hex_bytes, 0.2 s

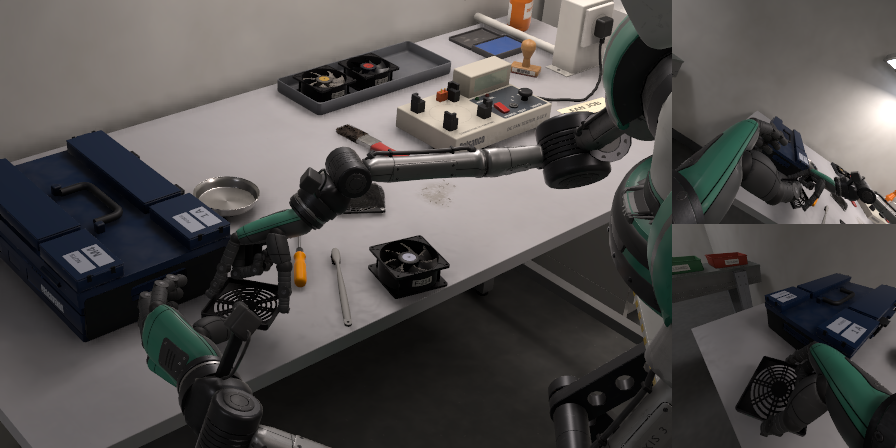R -85 906 1263, -15 83 -54, -94 3 33, 65, tips 15 -8 124, 15 100 125, 6 45 63, -10 42 57, -22 41 51. L -112 725 1004, 28 19 94, 94 17 -31, 59, tips 15 -10 124, 21 -83 126, 4 -84 125, -12 -85 122, -27 -89 109. Camera 965, 2 53 85, 100 -4 0

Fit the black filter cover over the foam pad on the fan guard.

92377D77493A8A38927B18008008008008008008008008008008008008008008007DD7DC8C27687D2A9F7F280081C7FF8007D47FF8007D780180081780080B834803
